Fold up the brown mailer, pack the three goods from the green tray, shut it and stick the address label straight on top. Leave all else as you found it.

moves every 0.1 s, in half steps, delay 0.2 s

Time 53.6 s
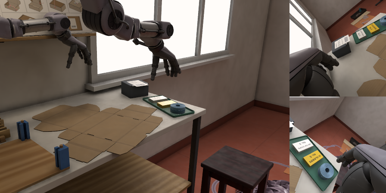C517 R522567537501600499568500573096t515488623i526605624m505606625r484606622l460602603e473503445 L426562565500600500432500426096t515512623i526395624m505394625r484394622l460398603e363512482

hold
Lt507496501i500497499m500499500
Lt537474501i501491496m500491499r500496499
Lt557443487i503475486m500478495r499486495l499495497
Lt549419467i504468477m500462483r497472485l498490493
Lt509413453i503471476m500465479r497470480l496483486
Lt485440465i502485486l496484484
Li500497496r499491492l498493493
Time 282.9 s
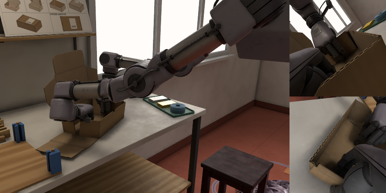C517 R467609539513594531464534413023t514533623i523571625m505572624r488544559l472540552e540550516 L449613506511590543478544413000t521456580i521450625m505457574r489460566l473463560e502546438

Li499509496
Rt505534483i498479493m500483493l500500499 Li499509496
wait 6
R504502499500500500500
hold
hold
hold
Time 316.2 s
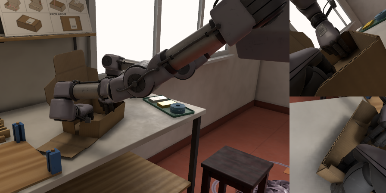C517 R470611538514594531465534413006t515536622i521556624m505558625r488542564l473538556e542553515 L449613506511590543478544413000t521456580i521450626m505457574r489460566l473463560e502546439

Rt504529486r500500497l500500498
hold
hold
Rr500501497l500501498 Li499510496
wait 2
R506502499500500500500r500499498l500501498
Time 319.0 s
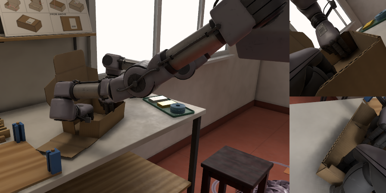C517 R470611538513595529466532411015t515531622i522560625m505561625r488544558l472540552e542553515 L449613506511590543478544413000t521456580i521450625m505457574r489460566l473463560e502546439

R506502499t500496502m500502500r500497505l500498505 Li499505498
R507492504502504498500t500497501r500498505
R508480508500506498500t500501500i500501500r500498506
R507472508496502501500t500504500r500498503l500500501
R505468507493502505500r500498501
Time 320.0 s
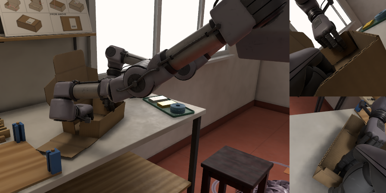C517 R470604538506599513464514408023t515528625i522566625m505567626r489541570l473538559e544554520 L448613506511590543478544413000t521456580i521448626m505457574r489460566l473463560e502546438

R512504521474504509500t500502500i500499500r500498495 Li499509496
R512508521483502504500t500506500r500498496
R514514521t501515496i499493498m500493497r500498495l500500499 L514530493
Rt503530488i499485495m500485494r500498495l500500497 Li499511495
R513512517498506500500t506542478i498479492m500479490r500498495 L513532488i499512495
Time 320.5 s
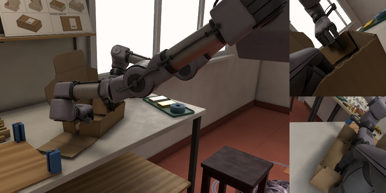C517 R470604538501600499464499407022t515529625i522565625m505566625r488544569l473538559e547555527 L449613506510590543478544413000t521456580i521447626m505457574r489460566l473463560e502545439

Rm500484492r500498494l500500498
Rt506540479m500488494r500497494l500500498 Li499513495
Ri499489496m500490495r500497493l500500498
Rl500500498 Li499514494
Rl500501498
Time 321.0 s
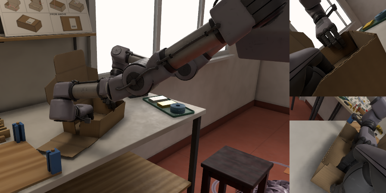C517 R470605539501600501465501406006t514534623i521555622m505555622r488550568l473538555e547555526 L449613506511590543478544413000t521456580i521447626m505457574r489460566l473463560e502545439

Ri499489495l500501498 Li499515494
R510508512t506535482i499490496m500491496r500496493l500501498
R512516513t505529487i500494497m500494498l500501498 Li499516493
R512526513t504525490i500496498m500497499
R514536511t503522491i500497498l500501499
R516542512t503520493i500498500m500498499 Li498520492
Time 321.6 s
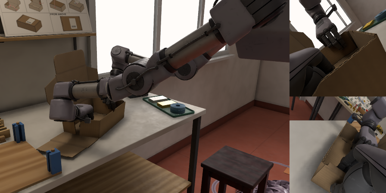C517 R470605539501600501465501406005t514534623i521555622m505555622r488551566l472539552e547555527 L448613506511590543478544413000t521456580i521445627m505457574r489460566l473463560e502544439

R517542514t503519493i500499500m500499499 Li498522490
R519542514t502519494m500500501 Li498523490
Rt502519494i500501500m500501500
R521540515t502518494 Li498525489
R521540515
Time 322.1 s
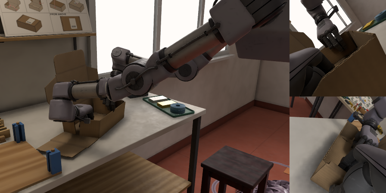C517 R470606538498600502465502406008t515532624i521555622m505555622r488551564l472540550e548556526 L448613506511589543478545413000t521456580i521444627m505457574r489460566l473463560e501544439

Rt501518495m500500501 Li498526488
Rt501517495 Li498526488
Li498527487
Rt501516495i500501500m500501500 Li498528487
R522526513t501513497i500502501m500502501l500500501 Li498529486
R523512509t501511497i500503501m500503501
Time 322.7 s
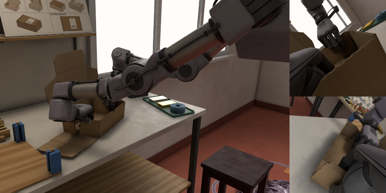C517 R469607538497600503465502406009t515531624i521556623m505556623r488550564l472540550e548557525 L448613506511589543478545413000t521456580i521446627m505457574r489460566l473463560e501544439

R523504507t501510498i500503501m500503501 Li498527487
R521498509t501509498 Li498528486
R517494508t501508498m500501500 L513530487
R512490509494506501500i500501500r500496497 Li498529485
R510490508t502507498l500499501 Li498530484
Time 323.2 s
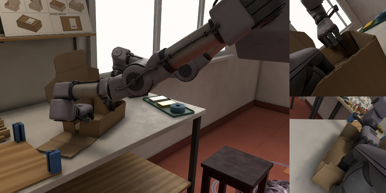C517 R471606538501600500464501407014t514530624i522560624m505560624r488549564l472541551e548556526 L449613507511589543478545413000t521456580i521447626m505457574r489460566l473463560e502545439

L512532484i498530483
Rm500499500r500496497l500499501 Li498531483
Ri500498500l500500501 Li498531482
Rt501507499 Li498532482
Rr500497497l500500501 Li498532481
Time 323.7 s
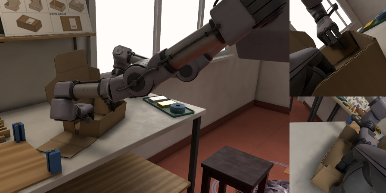C517 R472604538501600499463499407017t515530624i522562624m505562625r488548565l472539552e548557526 L449613507511589543478545413000t521456580i521449626m505457574r489460566l473463560e502545439

hold
Li498530482
Rt501509498m500498499r500497497
Rt502513496i500496498m500496498 Li498531482
Rt502514496i500495499m500495498r500498496l500500499
Rt502515496i499494499m500494498
hold
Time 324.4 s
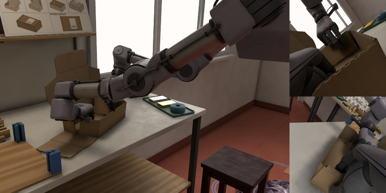C517 R472604538501600499463499407017t515530625i522561624m505562624r488547565l472539553e548557526 L449613507511589543478545413000t521456580i521451625m505457574r489460566l473463560e502545439

R506496510495506503500t502515496m500496499r500498496l500501499
R507490508491508504500m500498499
R507486508490508506500 Li498530482
R504490499488508508500i500495498m500495498
R501494494482506508500t500507498i499493498r500499498 Li498526484
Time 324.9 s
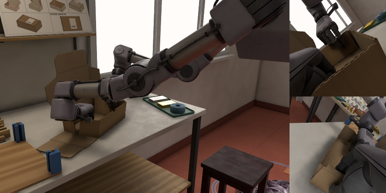C517 R472603539499600496461497408008t516537623i522559625m505560624r488546561l472540551e550558528 L449613508511589544478545413000t521456580i520453624m505457574r489460566l473463560e502545439

R502496498475502511500
R502498498482500508500m500494498 L509532477i498526484
Rt501510497m500494498r500499498
R501500496498500502500i499494497 Li498525485
Rm500493497
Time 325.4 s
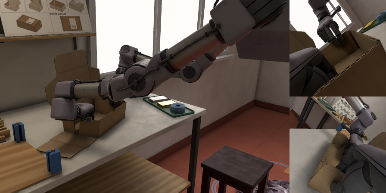C517 R472602539492598482459481411007t515536624i521558625m505559625r488545559l472540551e553559533 L449613508511589543478545413000t521456580i520453624m505457574r489460566l473463560e502545439

Rr500499498
hold
hold
R501504494
R501514494
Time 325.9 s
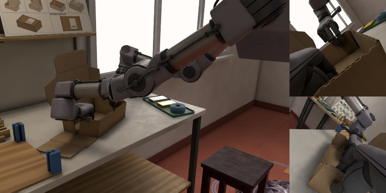C517 R472602539492598482459480411006t516536624i521558624m505558625r488543556l472540551e553559533 L449613508511589543478545413000t521456580i520453625m505457574r489460566l473463560e502545439

R501522494 Li498525485
R501530494
R504534493
R506538493t500511497i500497500m500497499
R506540493
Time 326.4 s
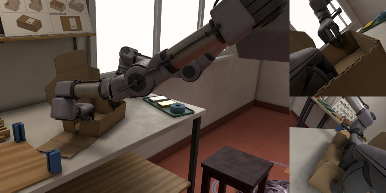C517 R471603540490598482460480410005t517537624i521557623m505557624r488544556l472540551e553559533 L449613508511589543478545413000t521456580i520453624m505457574r489460566l473463560e502545439

R508542492
R508542492
Li498524486
R508542492
hold
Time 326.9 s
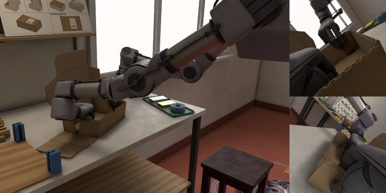C517 R471603540488598483461480410005t517537624i521557624m505557624r488544556l472540551e554559533 L449613508511589543478545413000t521456580i520453624m505457574r489460566l473463560e502545439

hold
Rt500510497i500498499
R512542490t500509497m500498499
R513542488t499508498i500499500
R513544488t499507498 L509532475
hold
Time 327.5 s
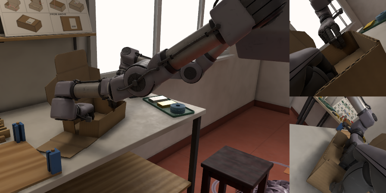C517 R471604540487598484461480410006t517537624i521557624m505558624r488544556l472540551e554560533 L449613508511589543478545413000t521456580i520453625m505457574r489460566l473463560e502545439

R514546491m500499500
hold
Rt499507498r500499501
hold
R515546489
hold
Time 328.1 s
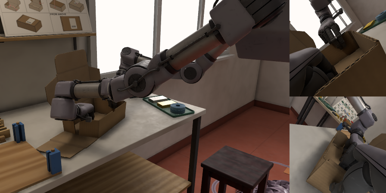C517 R471604540487598484461480410006t516536624i521557625m505558624r488544556l472540551e555560533 L449613508511589543478545413000t521456580i520453625m505457574r489460566l473463560e503546439

Rl500499501
Li498524486
Rt499506499i500500499r500499502
R519548488t499505499m500499500
Rr500498503l500500501
Rt500505499i500500501
R519548486t500504499
R519550486r500499503l500499501
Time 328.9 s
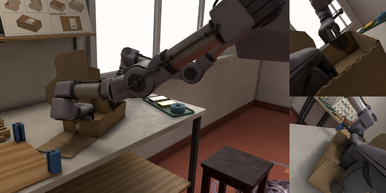C517 R471604540486598483461479410007t516536624i521558624m505558625r488543556l472539553e555560532 L449613508511590543478545413000t521456580i520453625m505457574r489460566l473463560e503546439

Rm500500499r500499504
hold
Rl500500501
R519550486m500499500
hold
hold
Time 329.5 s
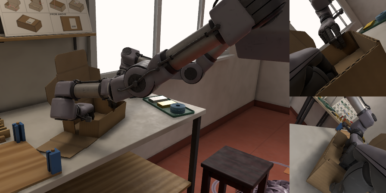C517 R471604540486598483461479410007t516536624i521558625m505559625r488543557l473539554e555561533 L449613508511590543478545413000t521456580i520453625m505457574r489460566l473463560e503546439

R519552486
Rt500505498
R521554486i500499499r500499503l500500499
R522556484
Rr500499502
hold
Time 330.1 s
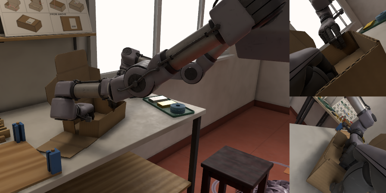C517 R471604540485597483461479410007t516536624i521558625m505559625r488543557l473539554e556561533 L449613508511590543478545413000t521456580i520453625m505457574r489460566l473463560e503546439

hold
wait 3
R524560485
hold
R524562485 Li498523487
hold
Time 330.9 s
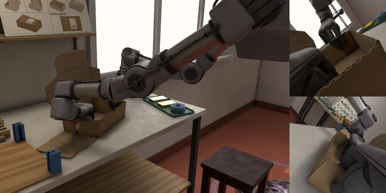C517 R471604540485597483461479410007t516536624i521558624m505558625r488543556l473539554e556561532 L449613508511590543478545413000t521456580i520453624m505457574r489460566l473463560e503546439

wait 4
Rt501515495i500495498m500494497r500498503
R524560485t503528488i499488495m500488494
Rt505539478i499482492m500483490r500499502l500501499
Rt505539478r500499501
Rl500501498
Rr500499500
hold
hold
hold
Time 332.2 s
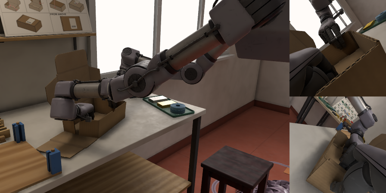C517 R471604540485598484462480410003t516537623i521556624m505556624r488544556l472540551e556561532 L449613508511590543478545413000t521456580i520453625m505457574r489460566l473463560e503546439

Rt504532483i499487494m500487493l500501499
Rt503525489i499491496m500490495r500500499 Li498523487
R525560487t501517493i500495498m500494497
Rt501513495i500497499m500496498
R527560489t501511497i500498500m500497499
R526562491t500509498i500499500m500498500r500499500
Rt500508498m500499500
Rt500507499i500500499l500499501
Rt500506499i500501500m500500499r500499501
Rt500505498r500498502l500499502
hold
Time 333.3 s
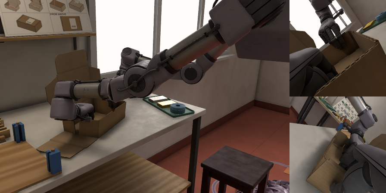C517 R471604540485598484462479410007t516536624i521558624m505558624r488544556l472540551e556561532 L449613508511590543478545413000t521456580i520452625m505457574r489460566l473463560e503546439

Rt500504499m500499500r500498503
Rl500499501
Rl500499501
Rm500499500r500498503
Rl500500501
Rt500507498i500498500m500497499r500498504l500500501
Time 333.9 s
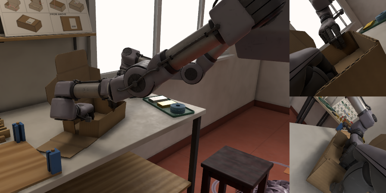C517 R471604540484597483462479410007t516536624i521558625m505559625r488543557l473539554e556561533 L449613508511590543478545413000t521456580i520452625m505457574r489460566l473463560e503546439

Rt502520492i499492497m500491496
Rt504533483i499484493m500485492r500498503
Rt505538478i498481491m500482490r500499501l500501498
Rr500499500
R525558487m500482490r500499499l500501498
R526556485r500499499l500501498
R526554485
hold
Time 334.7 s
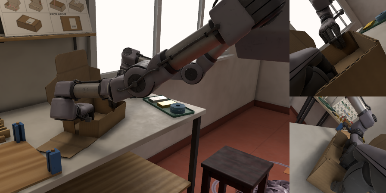C517 R471604540485597484462479410003t515539623i521557624m505557624r488544557l472540552e556561533 L449613508511590543478545413000t521456580i520452625m505457574r489460566l473463560e503546439

R526552485
hold
hold
L507482485493504503500
L506460481491508502500
L510448482491504502500i500504497
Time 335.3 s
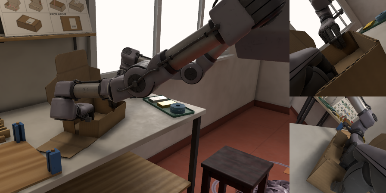C517 R471604540486598484461480410003t515538624i521556624m505557624r488544556l472540551e556561533 L449611506511590541477543413000t521457580i519465619m505457574r489460566l473463560e504548438

L516446475489498506500i500494504
L523440468486494507500i501492505
L523436468484492507500i501493504
L521436468484492507500i500494502
L522434466484492507500i500498501
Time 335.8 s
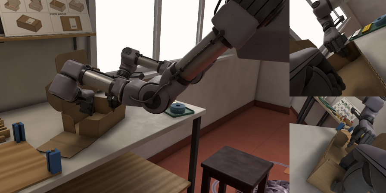C517 R471604540486598484461480410003t515538624i521556624m505557624r488544556l472540551e555561533 L451592500504595530477530407000t521457580i520457623m505457574r489460566l473463560e516558437

L520452474489494506500
L514482485i500498501
Li500498501
hold
hold
